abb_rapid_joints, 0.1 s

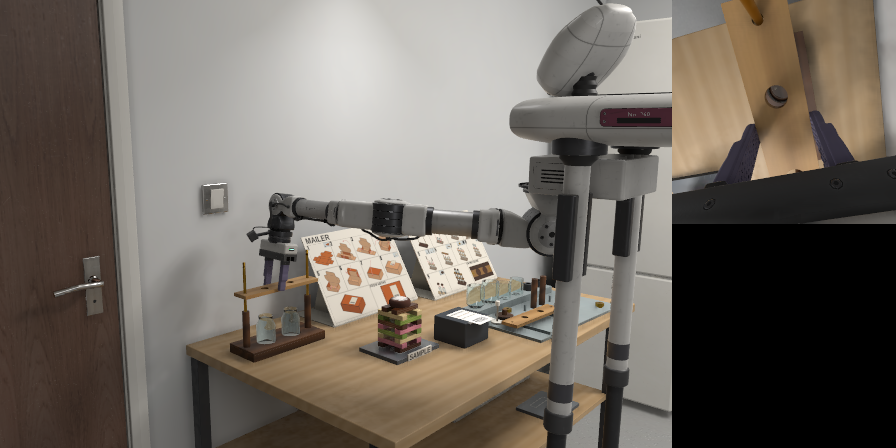R joints -39 94 96 40 93 89 90, 904 266 962, 0 17 -99, 100 -2 0, 53. Torso joints 681. Base. Camera -399 1339 1419, 69 -70 -17, -71 -70 -1
MoveAbsJ [-38.9,93.8,95.6,39.8,93.0,89.2,90.3], vmax, fine, tool0;
g_MoveTo 53.3;
Set_torso [681.0];
Set_base [0.0,0.0,0.0];

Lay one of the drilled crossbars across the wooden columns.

MoveAbsJ [-39.0,91.6,96.4,40.2,93.7,86.9,89.7], vmax, fine, tool0;
g_MoveTo 43.3;
Set_base [-0.2,-0.2,0.0];
